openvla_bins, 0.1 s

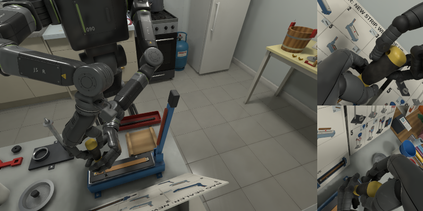R -194 131 467, 15 68 72, -80 51 -31, 23, tips 15 26 124, 24 62 125, 6 66 125, -10 43 56, -22 42 51. L -207 187 492, -56 68 -48, -82 -38 43, 8, tips 15 -35 124, 24 -59 126, 6 -58 125, -10 -40 66, -21 -39 60. Base. Camera 659, -1 -74 -68

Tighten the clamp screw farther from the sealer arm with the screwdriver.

128 127 128 127 149 147 22 128 128 128 128 128 128 128 128 128 128 128 128 128 128 128 128 128 128 128 128 128 19 128 128 128 128 128 128 128 128 128 128 128 128 128 128 128 128 128 128
